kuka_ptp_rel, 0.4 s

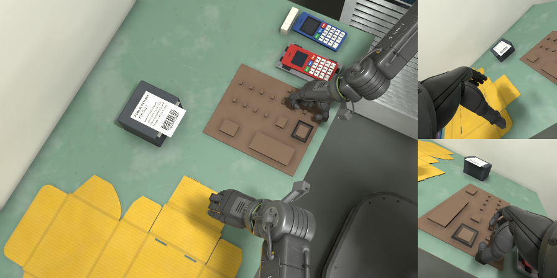R joints 80 55 -107 124 32 -52 100, 467 -126 839, -2 32 -95, 100 -3 -4, 27, tips 13 12 91, 13 66 92, 6 36 62, -8 34 55, -18 33 50. L joints 119 55 -115 127 66 -69 78, 484 176 1012, 0 0 -100, -100 0 0, 81, tips 13 10 103, 18 -89 104, 3 -90 105, -11 -90 102, -24 -88 86. Torso joints 687. Camera 378 309 2010, 22 -22 -95, -88 -47 -9

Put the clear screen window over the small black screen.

R: PTP_REL {A1 -4.26, A2 -3.24, A3 1.40, A4 -0.72, A5 -5.89, A6 -1.58, A7 4.74}
R: GRIP(26.9)
